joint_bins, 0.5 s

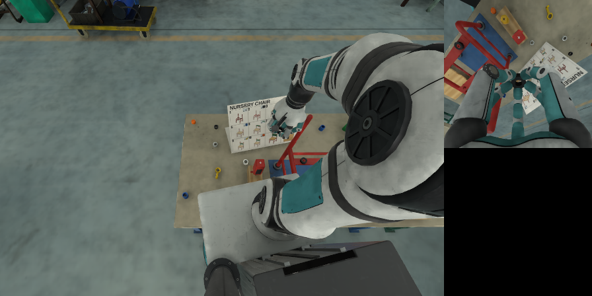R joints 24 -11 141 1 50 -9, 341 -123 443, 1 1 -100, 96 -28 0, 22, tips 0 -20 145, 20 -6 144, 12 16 143, -11 15 144, -17 -6 143. Torso joints 806. Base. Head -12 62. Camera 3 173 1033, 46 -10 -88, -21 -98 0

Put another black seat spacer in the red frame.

204 126 118 129 140 72 12 128 128 128 128 128 128 128 128 128 128 128 128 128 128 128 128 128 128 128 128 128
